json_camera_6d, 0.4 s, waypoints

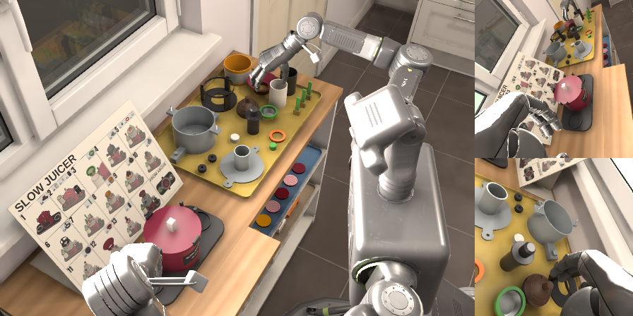R 103 -234 1598, -6 57 82, -94 23 -23, 74, tips 15 3 125, 24 91 126, 6 92 125, -10 40 66, -21 39 60. L -148 225 883, 0 67 74, 7 74 -67, 30, tips 15 -25 124, 24 -69 125, 6 -69 125, -10 -40 66, -21 -39 60. Base. Camera 1957, 0 -68 -74
{"right": {"position": [0.103, -0.234, 1.598], "rotation": [0.322, 0.791, -0.521, -0.945, 0.232, -0.233], "gripper": 0.074, "thumb": [0.015, 0.003, 0.125], "index": [0.024, 0.091, 0.126], "middle": [0.006, 0.092, 0.125], "ring": [-0.010, 0.040, 0.066], "little": [-0.021, 0.039, 0.060]}, "left": {"position": [-0.148, 0.225, 0.883], "rotation": [0.998, -0.050, 0.048, 0.069, 0.738, -0.671], "gripper": 0.030, "thumb": [0.015, -0.025, 0.124], "index": [0.024, -0.069, 0.125], "middle": [0.006, -0.069, 0.125], "ring": [-0.010, -0.040, 0.066], "little": [-0.021, -0.039, 0.060]}, "base": [0.000, 0.000, 0.000]}

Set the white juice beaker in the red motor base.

{"right": {"position": [0.137, -0.264, 1.652], "rotation": [0.248, 0.802, -0.543, -0.968, 0.181, -0.175], "gripper": 0.074, "thumb": [0.015, 0.003, 0.125], "index": [0.024, 0.091, 0.126], "middle": [0.006, 0.092, 0.125], "ring": [-0.010, 0.040, 0.066], "little": [-0.021, 0.039, 0.059]}, "left": {"position": [-0.148, 0.224, 0.883], "rotation": [0.998, -0.050, 0.047, 0.069, 0.738, -0.671], "gripper": 0.030, "thumb": [0.015, -0.025, 0.124], "index": [0.024, -0.069, 0.125], "middle": [0.007, -0.070, 0.125], "ring": [-0.010, -0.040, 0.067], "little": [-0.021, -0.040, 0.060]}, "base": [0.000, 0.000, 0.000]}
